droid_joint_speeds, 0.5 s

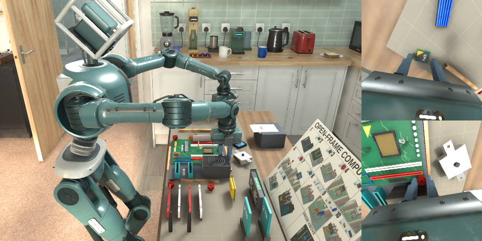R joints 98 17 -112 75 -77 73 -41, 531 -75 54, 0 0 -100, 99 10 0, 23. L joints 97 44 -115 65 -76 73 -48, 569 357 44, 1 0 -100, -91 -41 -1, 48. Torso joints 395. Base. Camera 376 -1080 683, -2 91 -42, 100 2 0

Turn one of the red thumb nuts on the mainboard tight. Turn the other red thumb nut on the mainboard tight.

[0.01, 0.00, -0.02, 0.00, 0.02, -0.01, 0.80, 0.66, 0.00, 0.00, 0.00, 0.00, 0.00, 0.00, 0.00, 0.56, 0.000, 0.000, 0.000, 0.000]
